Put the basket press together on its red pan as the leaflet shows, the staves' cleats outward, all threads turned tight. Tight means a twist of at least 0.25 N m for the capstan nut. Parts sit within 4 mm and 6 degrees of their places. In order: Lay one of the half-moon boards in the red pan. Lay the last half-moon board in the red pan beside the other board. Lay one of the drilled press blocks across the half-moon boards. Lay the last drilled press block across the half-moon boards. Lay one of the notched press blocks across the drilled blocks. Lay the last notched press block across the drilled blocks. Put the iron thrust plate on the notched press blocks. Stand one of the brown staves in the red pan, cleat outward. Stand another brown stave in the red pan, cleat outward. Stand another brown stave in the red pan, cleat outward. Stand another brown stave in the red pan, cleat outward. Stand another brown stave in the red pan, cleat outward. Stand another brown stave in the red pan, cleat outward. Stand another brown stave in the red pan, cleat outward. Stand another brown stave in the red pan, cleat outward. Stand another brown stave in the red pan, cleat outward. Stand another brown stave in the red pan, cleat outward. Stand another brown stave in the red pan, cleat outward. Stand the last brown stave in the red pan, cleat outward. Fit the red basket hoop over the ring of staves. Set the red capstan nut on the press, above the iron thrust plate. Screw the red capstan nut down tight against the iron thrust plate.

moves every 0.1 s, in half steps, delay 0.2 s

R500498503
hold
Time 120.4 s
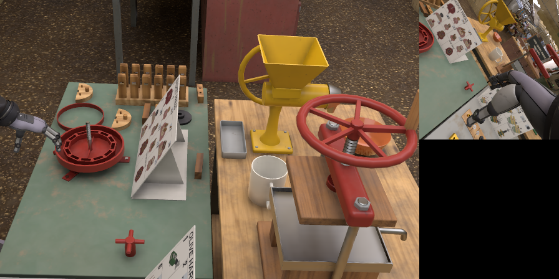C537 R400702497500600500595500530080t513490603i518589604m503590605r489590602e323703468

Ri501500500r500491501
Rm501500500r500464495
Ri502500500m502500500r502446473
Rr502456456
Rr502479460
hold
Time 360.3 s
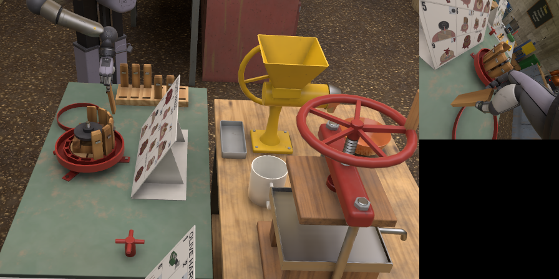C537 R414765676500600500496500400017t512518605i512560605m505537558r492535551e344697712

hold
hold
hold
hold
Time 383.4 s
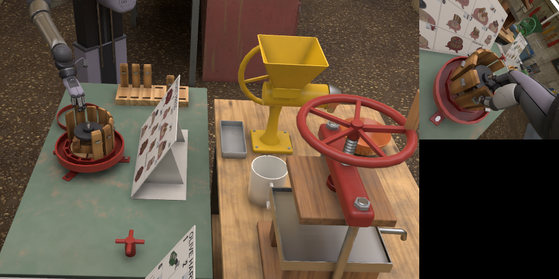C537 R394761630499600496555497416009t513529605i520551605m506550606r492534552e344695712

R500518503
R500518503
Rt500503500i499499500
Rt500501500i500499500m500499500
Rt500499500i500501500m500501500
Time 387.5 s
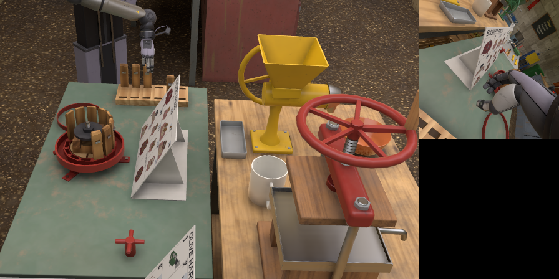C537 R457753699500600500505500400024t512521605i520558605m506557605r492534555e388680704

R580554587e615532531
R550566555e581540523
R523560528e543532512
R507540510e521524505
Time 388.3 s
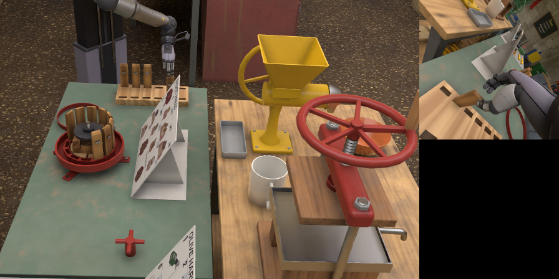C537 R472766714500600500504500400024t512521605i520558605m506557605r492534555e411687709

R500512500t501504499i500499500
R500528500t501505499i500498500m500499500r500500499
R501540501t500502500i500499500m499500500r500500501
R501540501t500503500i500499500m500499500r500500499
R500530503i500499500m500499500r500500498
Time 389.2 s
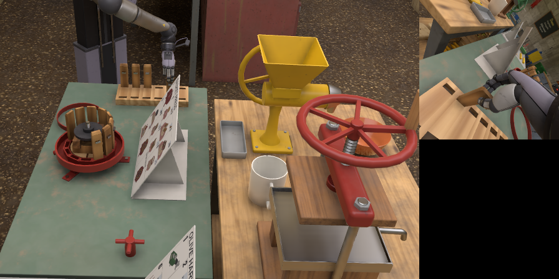C537 R473774714500600500504500400017t513526604i520556605m505556605r492534555e413691710

Ri500495500m500495500
Rt500504500i500495500m500495500
Rt500499500i500499500m500495500
Rt500502499i499498499m500499499
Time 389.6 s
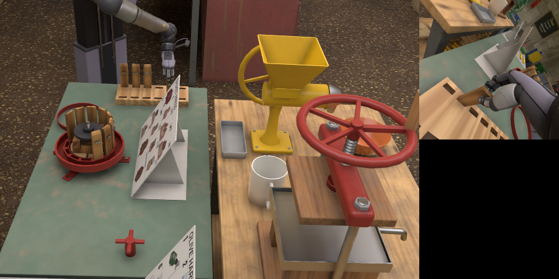C537 R472774714500600500505500400010t513528605i520551606m505551605r492534556e413691710

Rt500505498r500500498
Ri500497499m500500499
Rr500500497
hold
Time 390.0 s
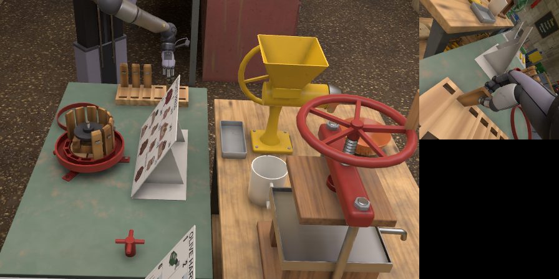C537 R472774714500600500505500400009t513528604i520550605m506551605r492534555e413691710

hold
R501490501
R501482501
R500472503
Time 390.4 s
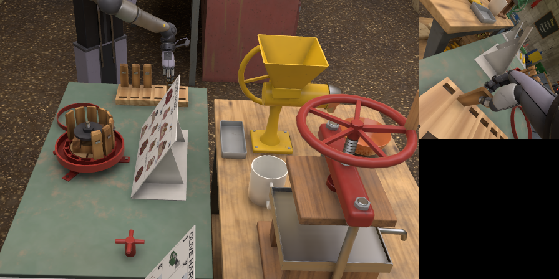C537 R472774714500600500504500400009t513529604i521550605m506551605r492534553e413691710

R500464503
R499444501e482474495
R493426498500502500500e471466492
R470418484500510500500
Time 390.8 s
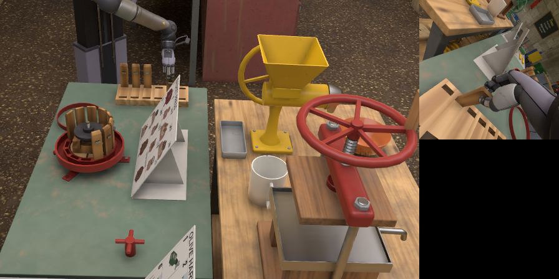C537 R473770714500600500505500400009t512529604i521550605m506551605r492534552e412688709

R442422466500522500500
R409436448500544500500
R390452436500564500500t502504499m499497499r500501499e412482478
R376464429500584503500e415494481
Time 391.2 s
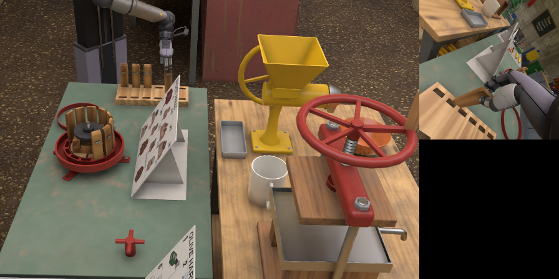C537 R467757711501600500497500400009t512529604i521550605m506551605r492534552e402681707

R372472428500596503500e417504484
R370476426500602503500e416506488
R369480425499604501500e420494495
R369480425499600501500e425478504
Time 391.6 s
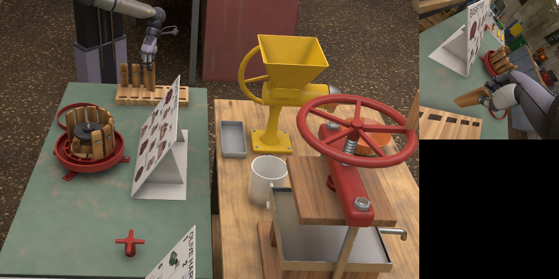C537 R447751699501600500453500412009t513528604i521550605m505550605r492535552e388681704

R370480423499592501500e427468509
R372482425499574501500e422478512
R376484426500558503500e423484514
R395488439501540501500e430494512
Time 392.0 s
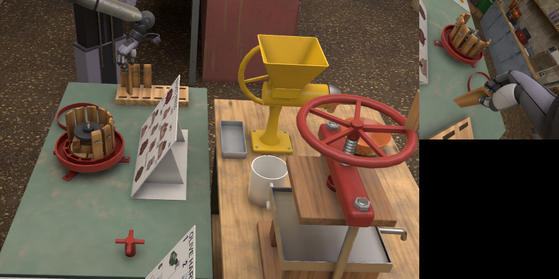C537 R426748687501600500414500449009t514528604i521550605m505550605r492535552e375677705

R420490451500526500500t499505499
R453494472499514501500
hold
R493498498
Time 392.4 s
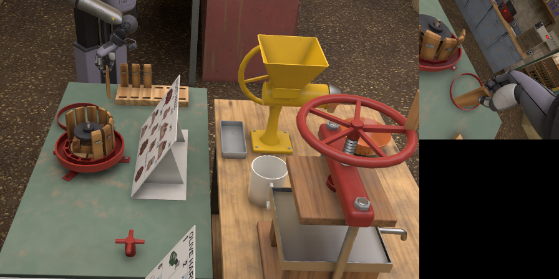C537 R409746677501600500405501470009t513528604i521550605m505550605r492535552e365677707

hold
hold
hold
B496498505
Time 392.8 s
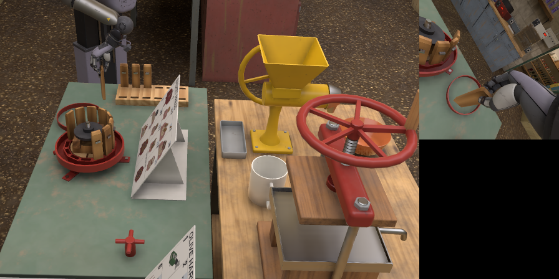C537 R407746675500600500404500471009t513528604i521550605m505550605r492535552e364677707

B488495513
B479492522
B471488531
B463484540
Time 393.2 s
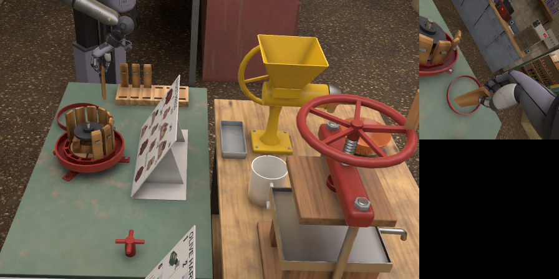C537 R408747677499600500405499469009t513528604i521550605m505550605r492535552e363677708

B456481548
B450478554
B445475560
B440473565
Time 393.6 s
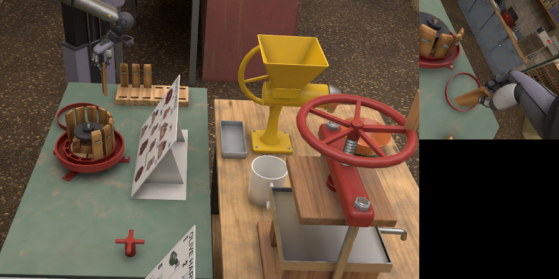C537 R407746685500600500410500457009t513528604i521550605m505550605r492535552e359677710

B437472568
B436471570
B435470571
B435470571
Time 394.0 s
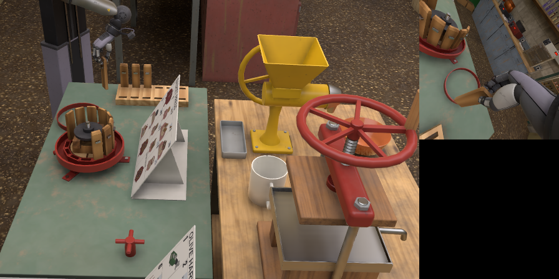C537 R405746698500600500419500441009t513528604i521550605m505550605r492535552e353677713

B437471570
B440472567
B443474562
B447477557
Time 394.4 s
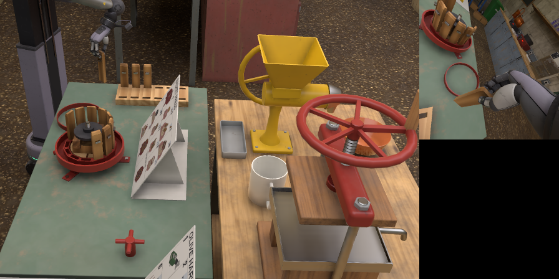C537 R399746711500600500433500425009t513528604i521550605m505550605r492535552e346677715

B453480551
B460482544
B468486535
B475490527
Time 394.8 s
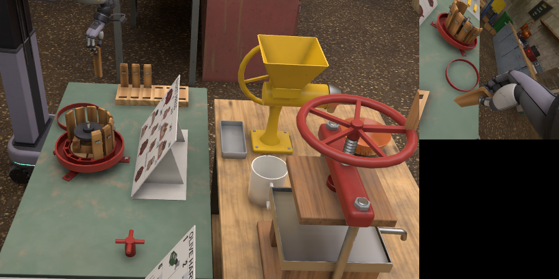C537 R393746720500600500446500416009t513528604i521550605m505550605r492535552e340677715

B484494518
B492496508
B499494502
B502486500
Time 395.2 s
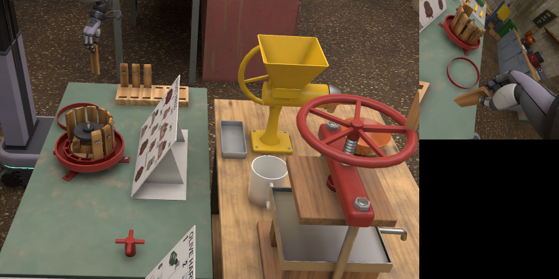C537 R390746723500600500452500412009t513528604i521550605m505550605r492535552e338677715

B503473500
B503460500
B503450500
B504443500
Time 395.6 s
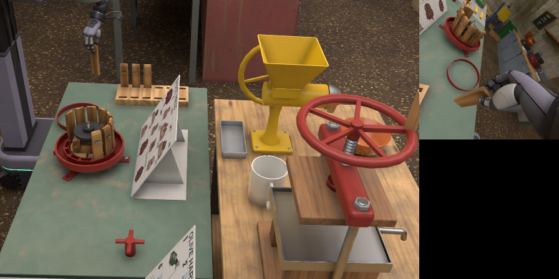C537 R392746717500600499453499412009t512528604i521550605m505550605r492535552e339677705

B505437500
B506434500
B505434501
B505437501
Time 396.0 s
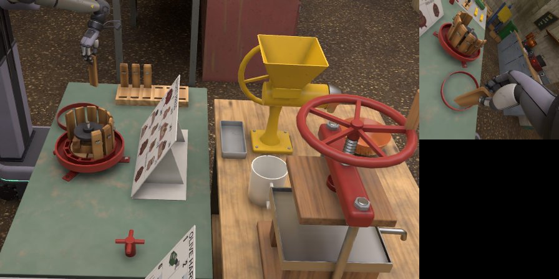C537 R394746691500600500453500412009t512528604i521550605m505550605r492535552e342677679

B505442500
B504450500
B503459500
B502470500
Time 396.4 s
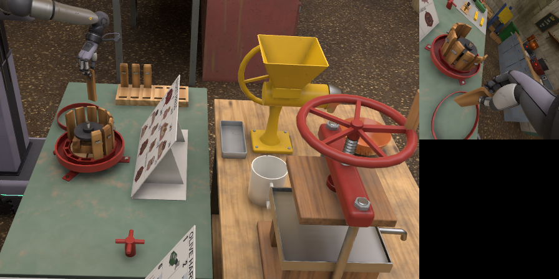C537 R397746665500600500453500412009t513528604i521550605m505550605r492535552e345677655

B501482500
hold
hold
hold
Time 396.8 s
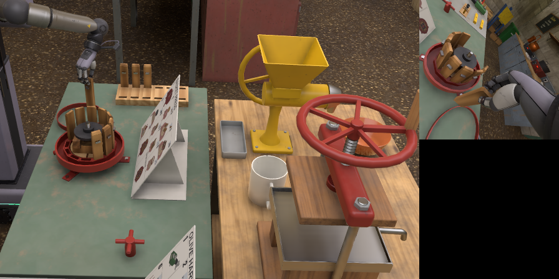C537 R399747653500600500453500412009t513528604i521550605m505550605r492535552e346676646

hold
hold
hold
hold
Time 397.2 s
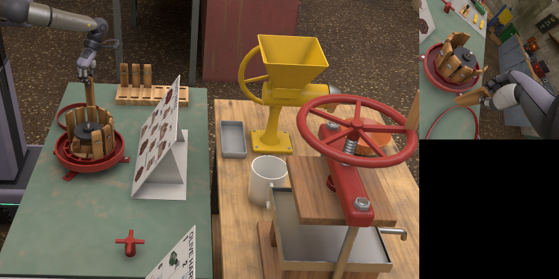C537 R398746655500600500453500412009t512528604i521550605m505550605r492535552e346677646

hold
R499470501e493480504
R500440494e487458509
R502412476e475436514
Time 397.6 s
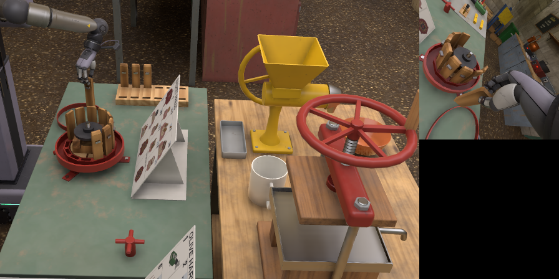C537 R398746654500600500453500412009t512528604i521550605m505550605r492535552e346677646

R506400454e471438513
R510400428500504500500
R514410409500510500500
R508438396500526500500
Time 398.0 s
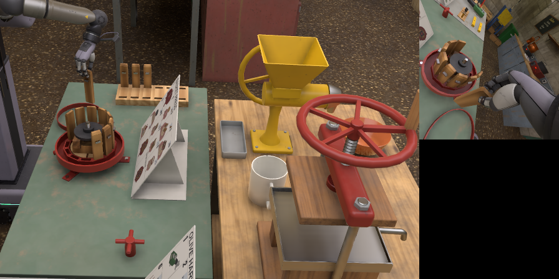C537 R399733650500600500453500412009t512528604i521550605m505550605r492535552e341667648

R501468391499548501500e513484518
R492506393499572501500e540490529
R486532399497590500500e559508532
R480552407499600499500e568532527
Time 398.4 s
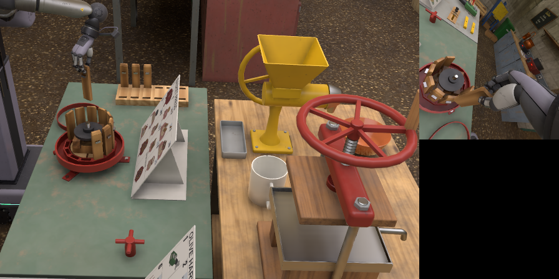C537 R400724632499600501438500421009t512528604i521550605m505550605r492535552e342664650

R474562415499602499500
R462562426499596499500
R449556441497582500500e524556494
R436538466496556498500e494514487
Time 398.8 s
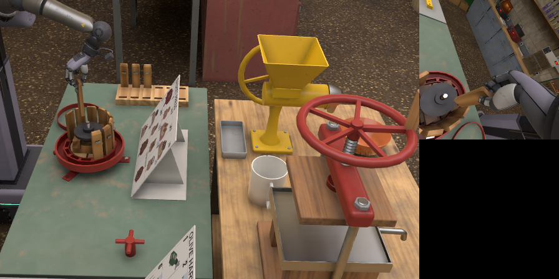C537 R397733617500600501406500466009t512528604i521550605m505550605r492535552e353672653

R430522488497532500500e471474492
R439516504e466462493
R451520509e473472495
R471518507e486488497
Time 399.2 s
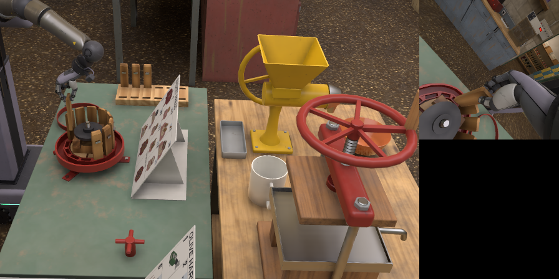C537 R387739611500600500400500497009t512528604i521550605m505550605r492535552e350671651

R487512504500500500500
hold
hold
hold
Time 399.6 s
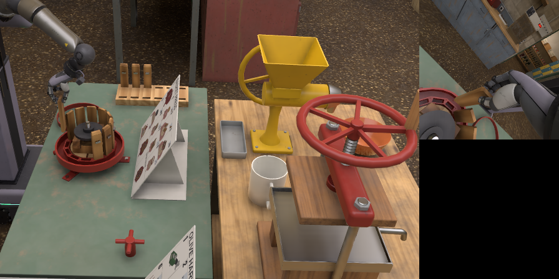C537 R383742612500600500400500498009t512528604i521550605m505550605r492535552e348670651

hold
hold
R501532501501502499500
R504566502501506499500
R504588502
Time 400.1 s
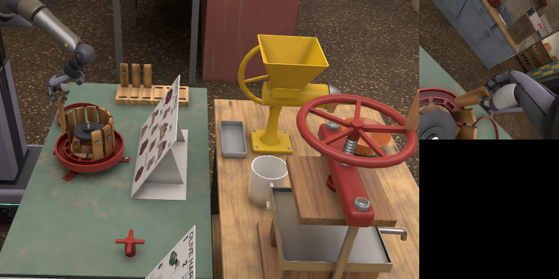C537 R383743612500600500400500498009t512528604i521550605m505550605r492535552e349670651

R504584502
R501558501
R500530503
R497512503
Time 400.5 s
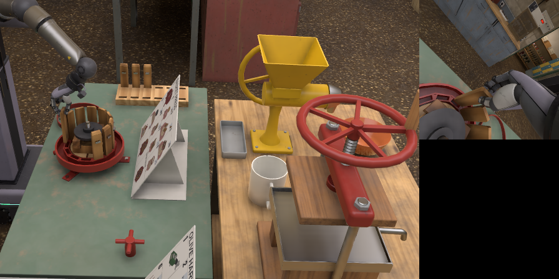C537 R384757612500600501400500501009t512528604i521550605m505550605r492535552e353678650

R497506503
R497508503
R499510501
R500512503
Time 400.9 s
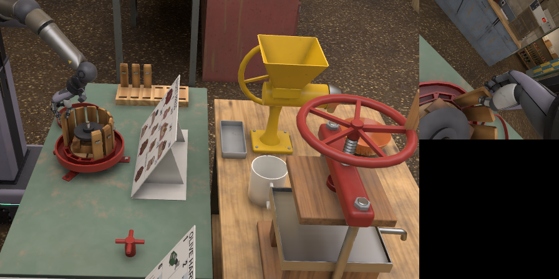C537 R383759612501600501400501501009t512528605i521550605m505550605r492535552e354679650

R500512503
hold
hold
hold
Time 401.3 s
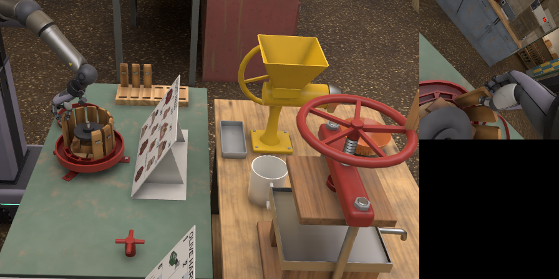C537 R384761612501600501400501501009t512528605i521550605m505550605r492535552e354680651

R499498501
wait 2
R499508501
R499518501
R499518501
Rt501504499i499498500m500499500
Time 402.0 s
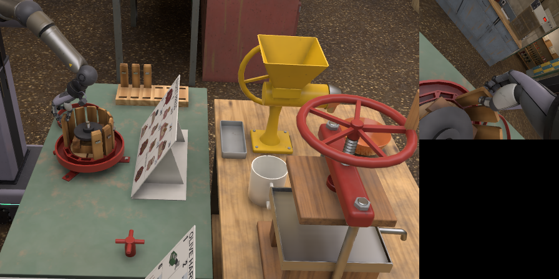C537 R384763612501600501400501501009t512528605i521550605m505550605r492535552e355681651

Rt500501500i500499500
Rt500499500i500501500m500501500
Rt500498500i500502500m500502500
Rt500497500i500504500m500504500
Rt500496500i500505500m500505500
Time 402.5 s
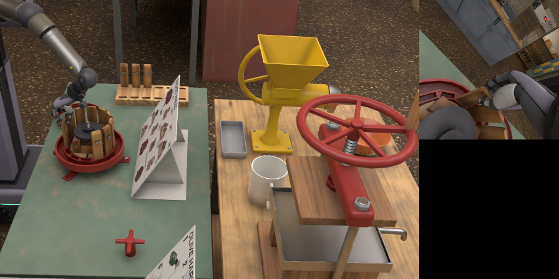C537 R383764612501600501400501501011t512527605i521550606m505551605r492535552e355682651

Rt500496500i500505500r500499502
Rt500497500r500499503
hold
Rr500500502
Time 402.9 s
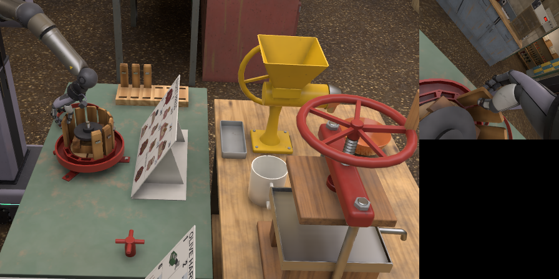C537 R384764612501600501400501501020t512523605i520556606m505556605r492534552e355682651

hold
hold
R498460504e485478495
R498422504e473456495
R501382510e466434498
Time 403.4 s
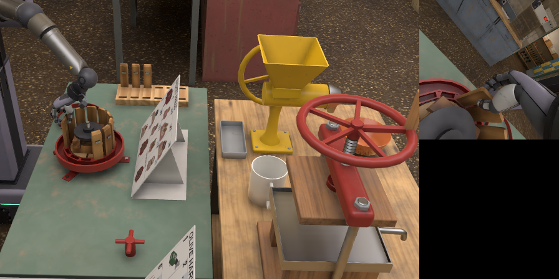C537 R384763612501600501400501501021t512522605i520557606m505556605r492534555e355682651

R502368520e469428507
R513390550e485428525
R523428582e508430547
R535476612500492500500e531442561
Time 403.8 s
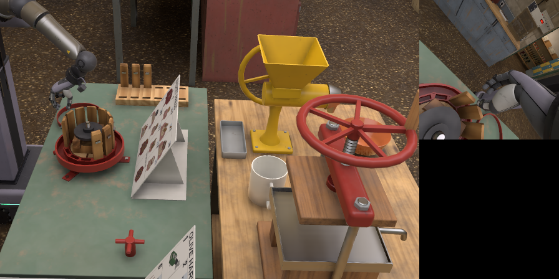C537 R384744615501600501400501500021t512522605i520557606m505556605r492534555e350670651

R542510632500482500500e542452573
R546530645500462500500e546462577
R547532652500440500500t500499500m501501500e545468578
R548528654500416500500e537468582
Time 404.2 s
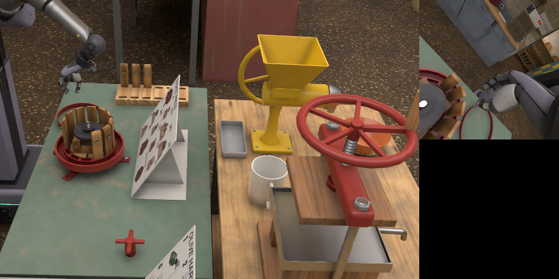C537 R391743634501600500400501491021t512522605i520557606m505556605r492534555e355661662

R550524655500400500500m500501500e533470586
R550520655500386500500e528470590
R550518655500378500500i499501500e524472592
R548516654500378500500e519478591
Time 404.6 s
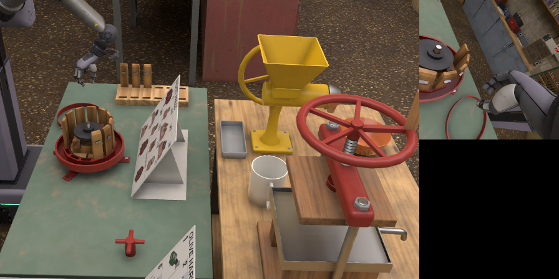C537 R400748659501600500418501443023t512521605i520557606m505557605r492534555e361656677

R547516655500386500500e517484590
R545516656500400500500e517494587
R542516659500414500500e519504586
R540516659500434500500e522514586
